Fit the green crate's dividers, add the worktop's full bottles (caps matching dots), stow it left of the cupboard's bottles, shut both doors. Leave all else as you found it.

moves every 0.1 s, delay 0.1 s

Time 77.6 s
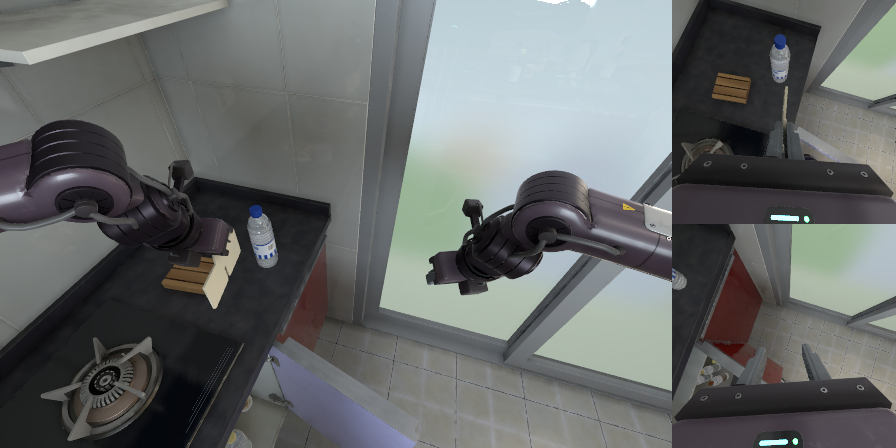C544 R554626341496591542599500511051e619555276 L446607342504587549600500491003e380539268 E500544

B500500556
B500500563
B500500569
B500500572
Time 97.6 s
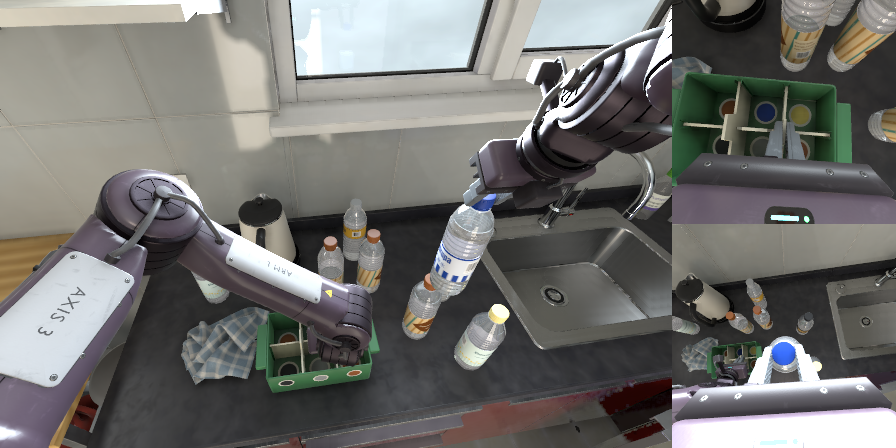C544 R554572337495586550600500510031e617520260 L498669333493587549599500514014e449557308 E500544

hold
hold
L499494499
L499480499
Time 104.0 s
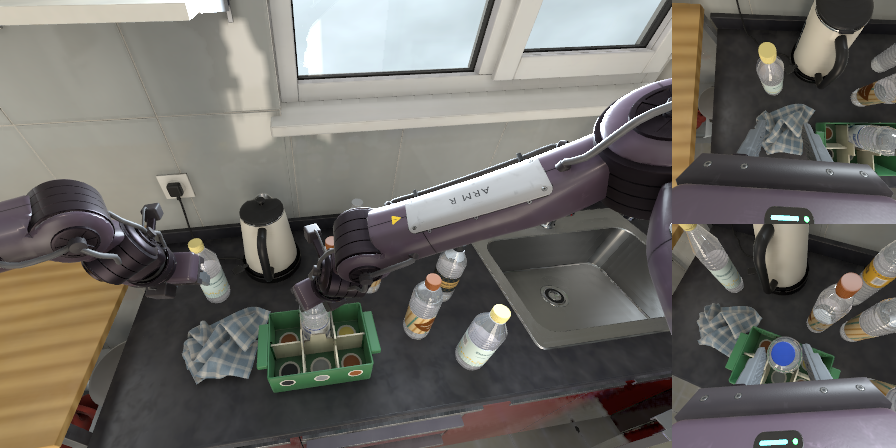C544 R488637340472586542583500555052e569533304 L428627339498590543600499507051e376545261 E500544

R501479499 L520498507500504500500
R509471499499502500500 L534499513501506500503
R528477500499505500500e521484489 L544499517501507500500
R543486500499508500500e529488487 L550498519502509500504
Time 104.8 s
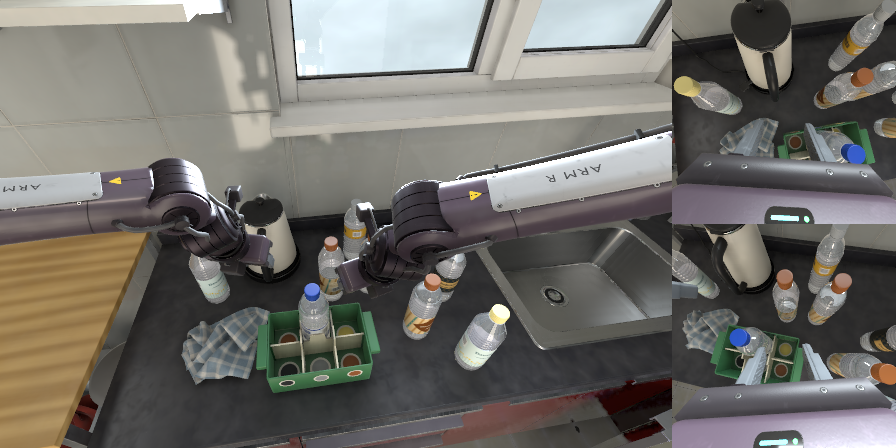C544 R516626340481588544593501538052e591526294 L463627354508589545599499484057e396540288 E500544

R551500499499511499500e541514480 L549498519501509500500
R553500499498511499500e539519478 L550498519501509500504
R553500499498511499500e537519475 L550498519502509499500
R552500499499511499500e534519473 L549499519502508499500
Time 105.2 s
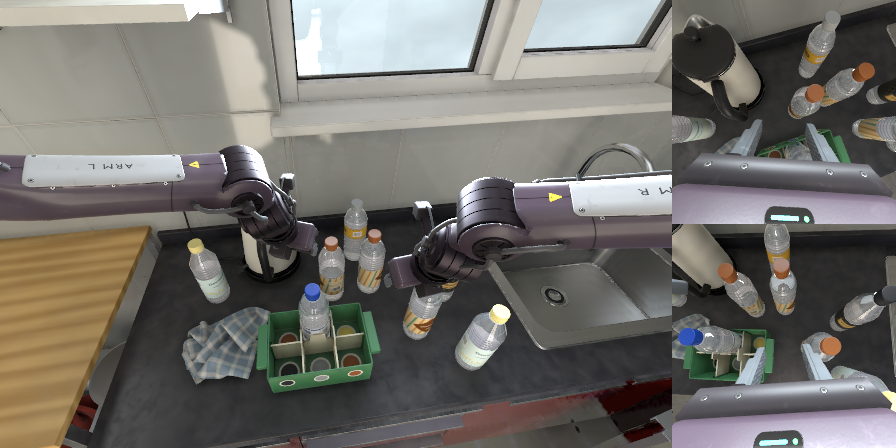C544 R539626340489589544598501521052e609533283 L486627363514588545596499471061e413540299 E500544

R552499499499511499500e529516472 L548499519502508500500
R549499499498510499500e524514473 L548499519502508499500
R542500499498509499500e518513478 L548500519502507499500
R533500499499508499500 L544501518502507500500
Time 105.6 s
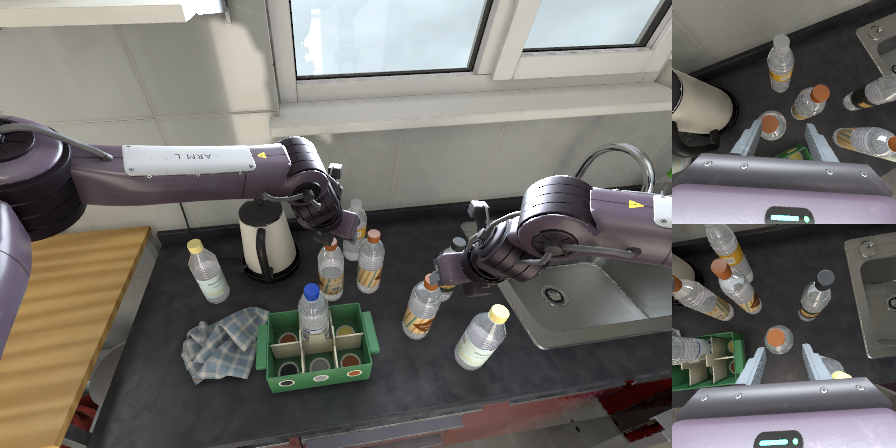C544 R561627340497590543600501506052e620540270 L507627372520587545592500460061e432542306 E500544

R522499499499505499500 L539500516501506499500
R512499499500503499500 L529500512501504499500
L519499508501503499500
R499499499500500500500 L510499504501502500500
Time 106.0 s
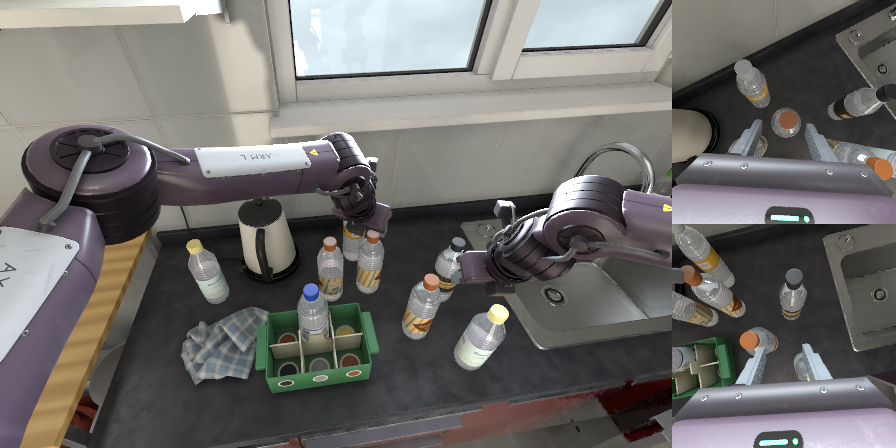C544 R567627340500591542600500500052e622542266 L522628378524587544588500453061e445545307 E500544

hold
hold
hold
hold
R498499499
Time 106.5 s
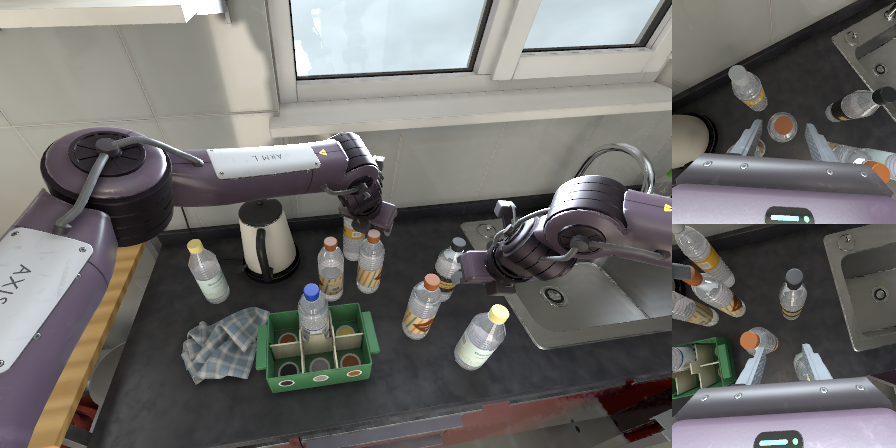C544 R567627340499591542600500501052e623542266 L523628379524586544588500452061e447545307 E500544

R497498499 L497499499
L496499499
R498499499
hold
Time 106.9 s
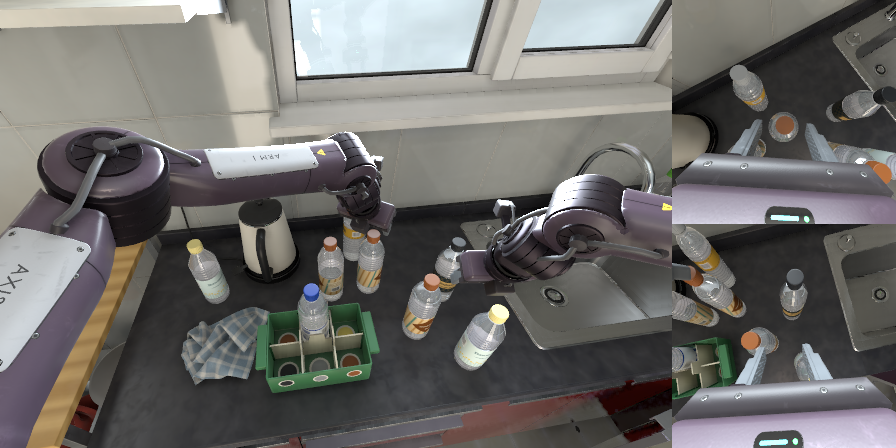C544 R567627340499591542600500501052e623542266 L522628379524586544588500452061e446545307 E500544

hold
L502511501500500500493
L505522504500500500486
L504524503
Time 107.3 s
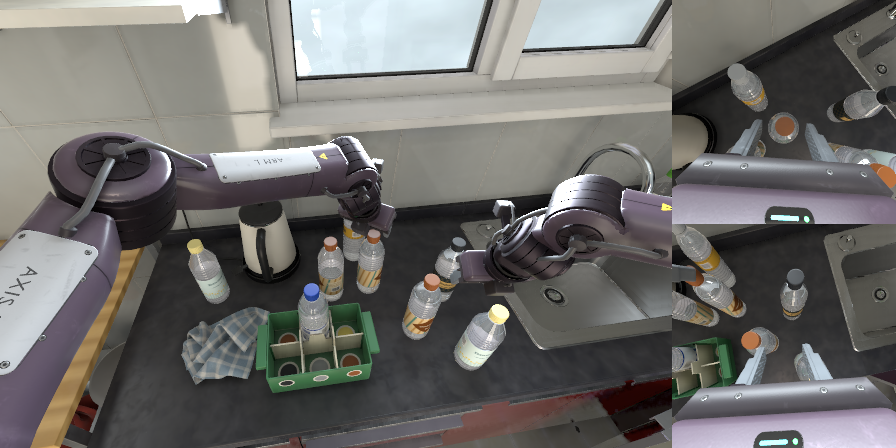C544 R567627341499591542600500501052e623542267 L524633380524587544588500453059e449549308 E500544

L501519501
L498511499
L498502498500500499500
hold
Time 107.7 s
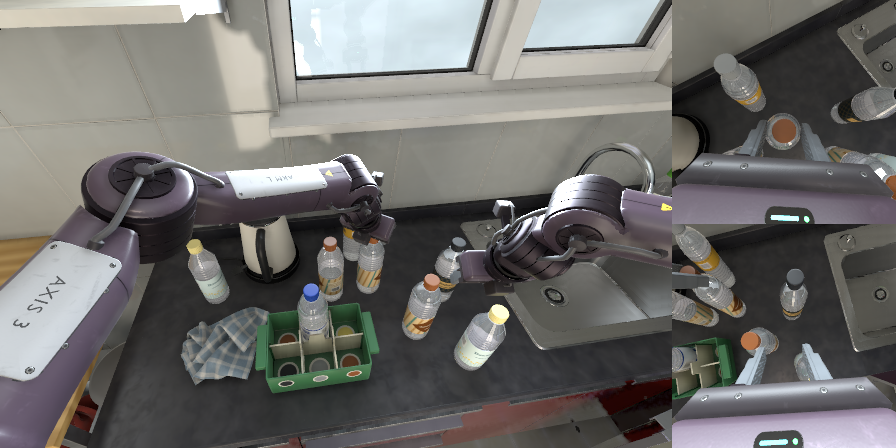C544 R567627340499591542600500501052e622542266 L524638381524586544588500452047e450552307 E500544

L499499498500500500460
L500499499500500500460
L499499499500500500460
L499499498
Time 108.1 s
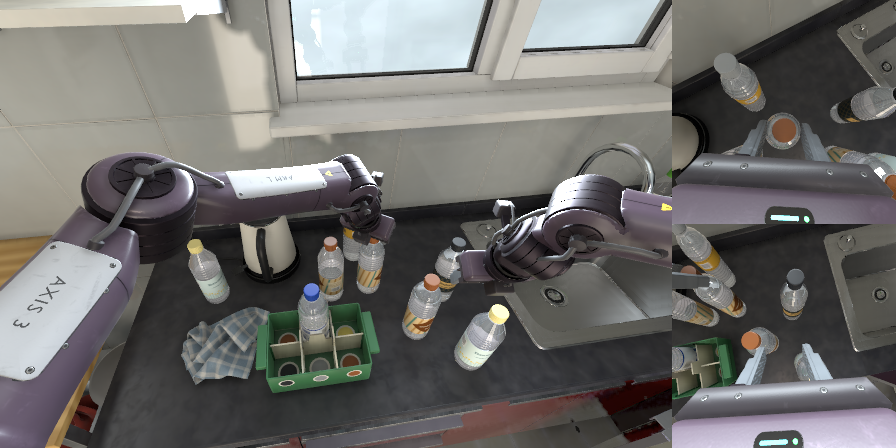C544 R567627340499591542600500501052e622542267 L524638381524587544588500452042e450552308 E500544

L498499498500500500460
L499499498500500500469
hold
hold
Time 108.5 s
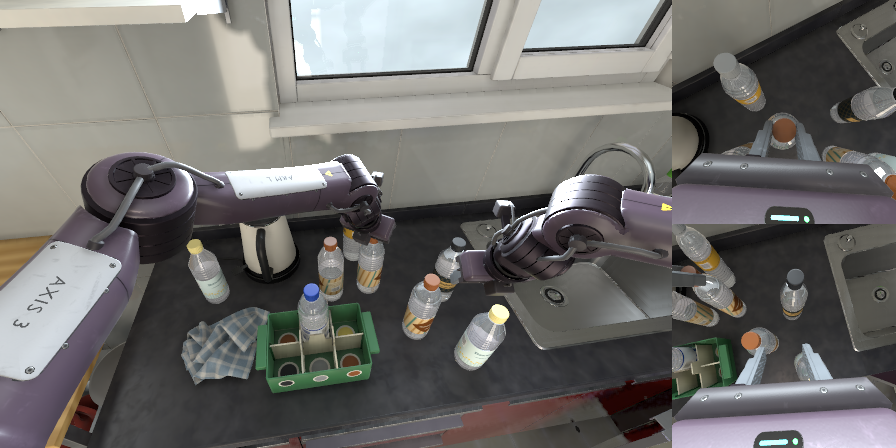C544 R567627340499591542600500501052e622542266 L524638381524587544588500452031e450552308 E500544

hold
hold
hold
hold
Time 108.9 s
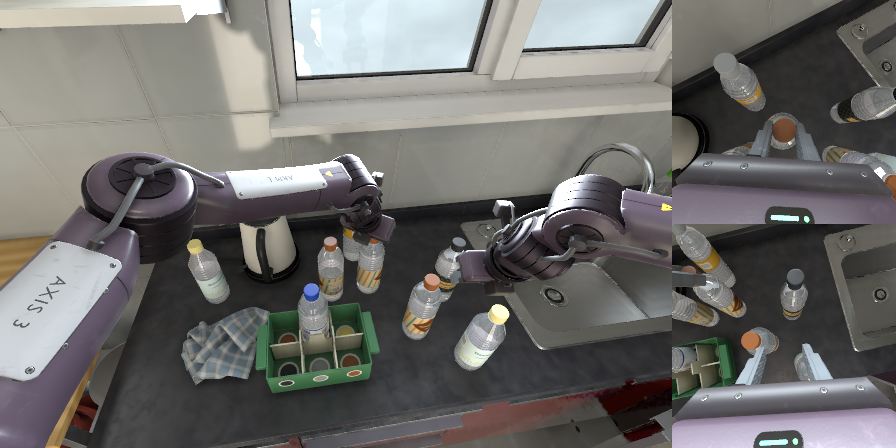C544 R567627340499591542600500501052e622542266 L524638381524586544588500453031e450552308 E500544

hold
hold
R511500484499507500504 L499485496
R524501471498514500509 L498470492
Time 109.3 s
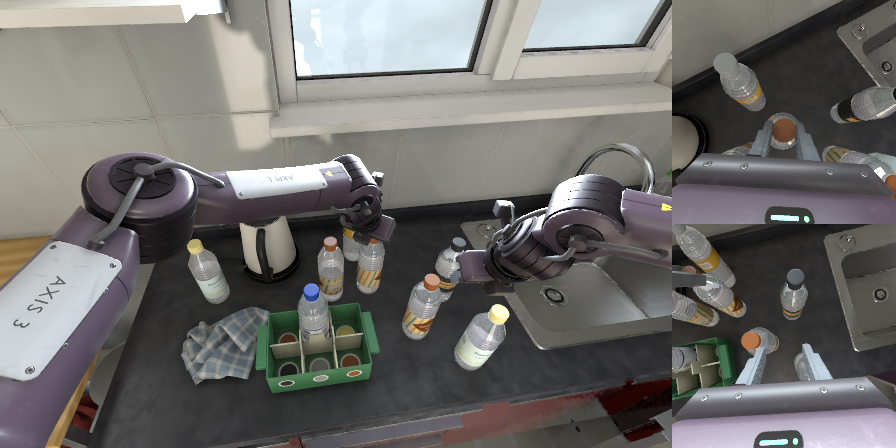C544 R569627338501591541600500496052e624542264 L524637380524587543588500452031e450551307 E500544

R525501469498514500500 L496456485501498499500
R520500474498512500510 L492450475501497499500e483470497
R513500482499509500500 L490449472500497500500e484468494
R507500489499505500500 L489451473500497500500e486472493
